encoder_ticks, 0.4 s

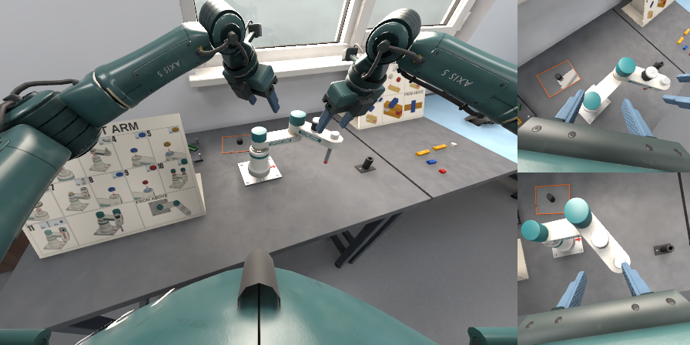R joints 92 45 -75 97 -97 90 32, 536 -193 241, 31 10 -94, 34 -94 1, 63. L joints 91 18 -70 82 -107 78 25, 586 -13 278, 45 -35 -82, -61 -79 0, 67. Torso joints 341. Base. Head 0 45. Camera 110 0 492, 71 0 -71, 0 -100 0
3100,2556,1195,3153,946,3077,2409,63,3079,2250,1250,2982,829,2937,2333,67,341,0,0,2048,2049,2561

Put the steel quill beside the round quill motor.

3073,2554,1211,3360,915,3019,2499,81,3080,2250,1251,2981,829,2937,2333,67,341,0,0,2048,2048,2561
